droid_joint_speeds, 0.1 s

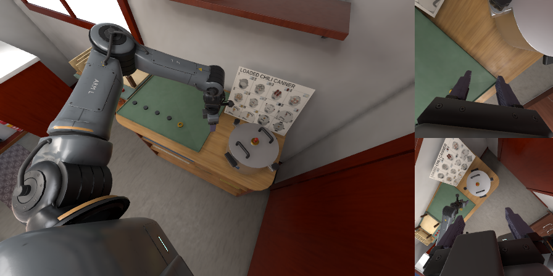R joints 153 1 -139 52 74 109 -54, 450 -13 745, 16 11 -98, -31 -94 -16, 94. L joints 106 48 -125 99 -66 7 -78, 492 320 171, 0 0 -100, -60 -80 0, 56. Torso joints 766. Base. Head 47 63. Camera 203 46 789, 31 33 -89, 73 -68 0

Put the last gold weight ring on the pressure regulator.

[0.01, -0.01, -0.06, 0.05, 0.13, -0.06, 0.10, 0.00, -0.45, 0.62, 0.22, -0.09, 0.00, -0.34, -0.66, 0.41, 0.019, 0.000, 0.000, 0.00, 0.00, 0.00]
